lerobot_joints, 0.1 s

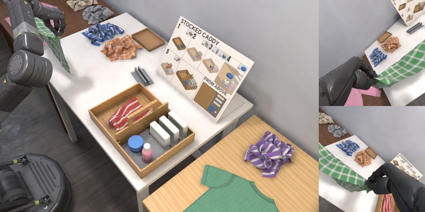R joints 142 21 -90 91 96 -88 66, 489 -21 1140, 0 0 -100, 100 9 0, 0, tips 15 42 124, 24 45 124, 6 48 126, -10 43 56, -22 42 51. L joints 141 54 -92 98 95 -90 39, 499 260 1138, 0 0 -100, -100 10 0, 0, tips 13 -36 125, 25 -48 125, 7 -50 127, -10 -42 56, -22 -42 51. Torso joints 178. Base. Camera 200 -1038 1805, 41 51 -76, 78 -63 1
{"right_j1.pos": 141.5, "right_j2.pos": 21.4, "right_j3.pos": -90.3, "right_j4.pos": 91.3, "right_j5.pos": 95.7, "right_j6.pos": -88.4, "right_j7.pos": 65.8, "right_grip.pos": 0, "right_thumb_x.pos": 15.4, "right_thumb_y.pos": 41.9, "right_thumb_z.pos": 124.5, "right_index_x.pos": 24.1, "right_index_y.pos": 44.9, "right_index_z.pos": 123.7, "right_middle_x.pos": 5.9, "right_middle_y.pos": 48.5, "right_middle_z.pos": 125.9, "right_ring_x.pos": -10.1, "right_ring_y.pos": 43.4, "right_ring_z.pos": 55.9, "right_little_x.pos": -21.8, "right_little_y.pos": 41.7, "right_little_z.pos": 50.7, "left_j1.pos": 141.4, "left_j2.pos": 54.2, "left_j3.pos": -91.6, "left_j4.pos": 97.8, "left_j5.pos": 95.4, "left_j6.pos": -89.5, "left_j7.pos": 39.2, "left_grip.pos": 0, "left_thumb_x.pos": 13.1, "left_thumb_y.pos": -35.9, "left_thumb_z.pos": 125.4, "left_index_x.pos": 24.5, "left_index_y.pos": -47.6, "left_index_z.pos": 124.9, "left_middle_x.pos": 6.9, "left_middle_y.pos": -50.4, "left_middle_z.pos": 126.8, "left_ring_x.pos": -10.5, "left_ring_y.pos": -42.4, "left_ring_z.pos": 56.1, "left_little_x.pos": -21.8, "left_little_y.pos": -41.7, "left_little_z.pos": 51.1, "t1.pos": 177.6, "forward.pos": 0.0, "left.pos": 0.0, "turn_left.pos": 0.0}

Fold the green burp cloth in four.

{"right_j1.pos": 141.6, "right_j2.pos": 20.9, "right_j3.pos": -90.2, "right_j4.pos": 90.6, "right_j5.pos": 95.7, "right_j6.pos": -88.5, "right_j7.pos": 65.7, "right_grip.pos": 0, "right_thumb_x.pos": 20.4, "right_thumb_y.pos": 79.4, "right_thumb_z.pos": 102.9, "right_index_x.pos": 18.3, "right_index_y.pos": 33.3, "right_index_z.pos": 117.5, "right_middle_x.pos": 3.5, "right_middle_y.pos": 29.1, "right_middle_z.pos": 112.9, "right_ring_x.pos": -9.8, "right_ring_y.pos": 43.7, "right_ring_z.pos": 55.4, "right_little_x.pos": -21.0, "right_little_y.pos": 40.9, "right_little_z.pos": 51.6, "left_j1.pos": 142.7, "left_j2.pos": 55.2, "left_j3.pos": -91.9, "left_j4.pos": 99.0, "left_j5.pos": 94.2, "left_j6.pos": -91.9, "left_j7.pos": 43.0, "left_grip.pos": 0, "left_thumb_x.pos": 20.0, "left_thumb_y.pos": -78.3, "left_thumb_z.pos": 102.9, "left_index_x.pos": 17.3, "left_index_y.pos": -30.4, "left_index_z.pos": 115.8, "left_middle_x.pos": 3.6, "left_middle_y.pos": -29.6, "left_middle_z.pos": 113.4, "left_ring_x.pos": -9.8, "left_ring_y.pos": -42.3, "left_ring_z.pos": 55.9, "left_little_x.pos": -21.3, "left_little_y.pos": -41.6, "left_little_z.pos": 51.1, "t1.pos": 177.7, "forward.pos": 0.0, "left.pos": 0.0, "turn_left.pos": 0.0}
